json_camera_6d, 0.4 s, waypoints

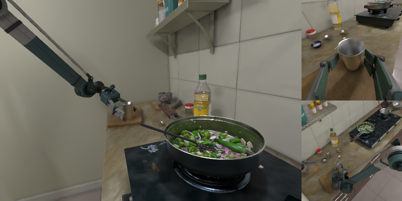R -144 70 928, 75 54 -38, -60 30 -74, 96. Camera 345, -8 -97 -24
{"arm": {"position": [-0.144, 0.070, 0.928], "rotation": [0.287, -0.782, -0.553, -0.598, 0.305, -0.741], "gripper": 0.096}}

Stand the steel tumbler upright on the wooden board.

{"arm": {"position": [-0.159, 0.060, 0.937], "rotation": [0.287, -0.782, -0.553, -0.598, 0.305, -0.741], "gripper": 0.096}}
